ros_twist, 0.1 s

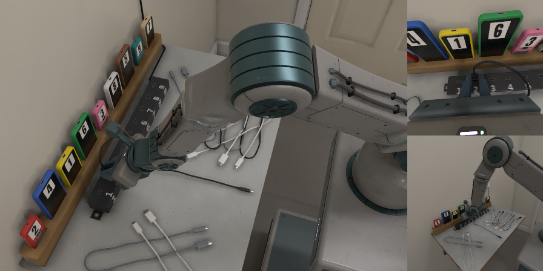R 648 123 62, 71 1 -71, 2 -100 0, 15. Base. Camera 281 528 891, 18 -55 -81, -95 -31 -1

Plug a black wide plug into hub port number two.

twist: {linear: {x: 0.000, y: 0.006, z: -0.005}, angular: {x: 0.00, y: 0.00, z: 0.00}}
gripper: {position: 0.000}
cmd_vel: {linear: {x: 0.000, y: 0.000}, angular: {z: 0.00}}
